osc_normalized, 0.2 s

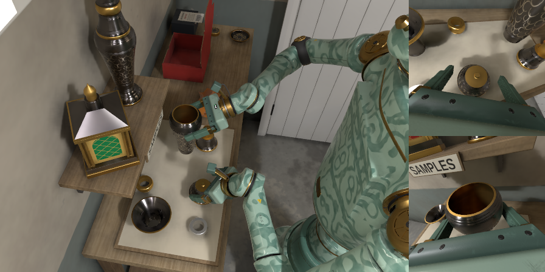R 552 -137 1003, 86 33 -38, 36 -93 0, 96. L 472 -17 864, 63 -30 -71, -43 -90 0, 102. Base. Camera 397 535 1816, 9 -61 -78, -98 -17 2

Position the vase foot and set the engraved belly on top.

[-0.141, 0.213, 0.055, 0.002, 0.000, 0.113, -0.56, -0.036, 0.018, -0.003, -0.028, -0.064, 0.000, -0.85, 0.000, 0.000, 0.000]
